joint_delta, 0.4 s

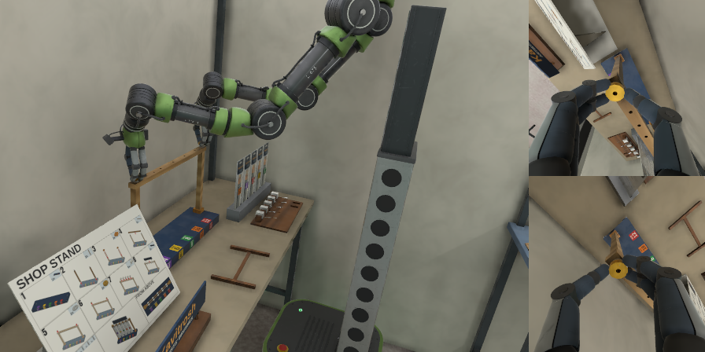R joints -36 32 67 -35 -84 -113, 602 87 339, -3 2 -100, -84 54 4, 18, tips 0 -18 145, 12 16 146, -12 17 147. L joints 36 29 73 34 -86 115, 588 514 339, -4 2 -100, 84 -53 -4, 17, tips 0 17 145, 12 -17 146, -12 -17 146. Torso joints 823. Base. Camera -125 1424 794, 30 -88 -36, -93 -36 10

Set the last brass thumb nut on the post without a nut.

R499605313495275938486t500502500i500499500m500498500 L500593341514264074486t500497499i500503499m500502499 B500500500
